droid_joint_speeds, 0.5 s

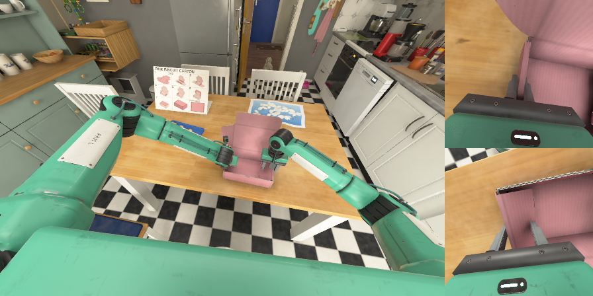R joints 46 34 -58 98 55 -98 60, 568 -180 53, -1 -1 -100, 14 99 -1, 50. L joints 85 17 -123 97 43 -56 98, 610 31 27, 50 -7 -86, -14 -99 0, 9. Torso joints 656. Base. Head 6 49. Camera 133 8 684, 65 7 -75, 11 -99 0

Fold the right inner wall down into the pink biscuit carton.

[-0.07, 0.06, 0.00, -0.02, -0.03, 0.10, -0.08, 0.78, 0.00, 0.00, 0.00, 0.00, 0.00, 0.00, 0.00, 0.94, 0.000, 0.000, 0.000, 0.000, 0.00, 0.00]
